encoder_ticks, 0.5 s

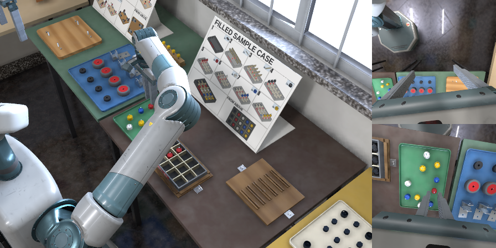R joints 117 1 -104 74 -61 86 -103, 607 92 53, 1 0 -100, 14 99 0, 24. L joints 14 136 6 98 138 -102 10, 352 505 276, 0 0 -100, 0 100 0, 128. Torso joints 379. Base. Camera -54 -776 1093, 47 49 -74, 71 -70 -1
3379,2059,869,2894,1355,3022,878,24,2209,3591,2114,3161,3622,884,2160,128,379,0,0,2048

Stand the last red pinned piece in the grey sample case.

3366,2061,863,2909,1344,3005,888,24,2209,3591,2114,3161,3622,884,2160,128,379,0,0,2048
